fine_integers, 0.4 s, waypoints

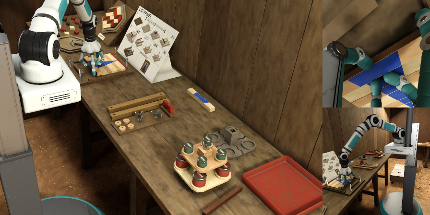R 423 529 843, 3 0 -100, 100 5 3, 25, tips 0 -21 133, 89 -29 145, 12 16 133, -12 16 133, -89 -29 145. Base. Camera -165 -1246 1827, 42 72 -56, 88 -47 5
42344,52920,84264,21539,22539,310,2455,0,-2090,13252,8876,-2911,14487,1166,1622,13254,-1173,1613,13273,-8904,-2907,14496,0,0,0

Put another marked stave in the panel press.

42651,52995,83726,21541,22542,336,1005,0,-1424,12803,8881,-2922,14480,1228,943,12935,-1241,930,12957,-8876,-2890,14509,1,25,1
